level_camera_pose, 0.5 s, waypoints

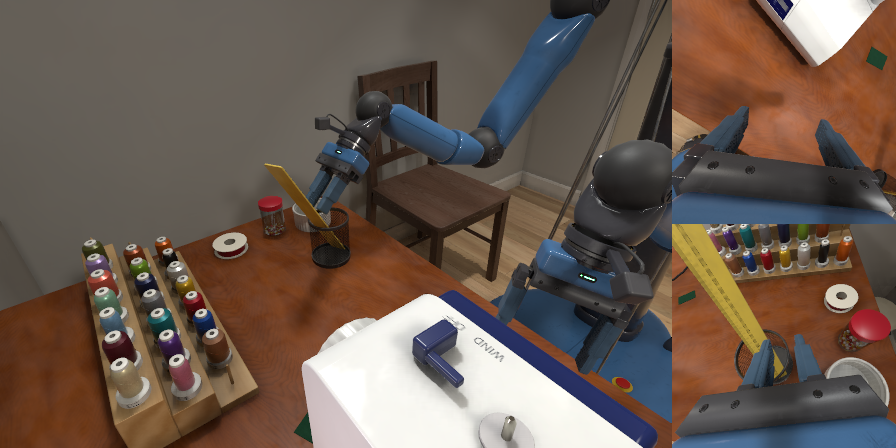R -59 386 705, -55 67 -49, -67 0 75, 31. L 237 405 348, -31 94 -16, -89 -23 40, 94. Camera 1251, -3 53 85, 100 6 0
R485597426445567451433500575031 L559601337469594484411477540094

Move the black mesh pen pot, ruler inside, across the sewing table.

R490581438444567451434500575045
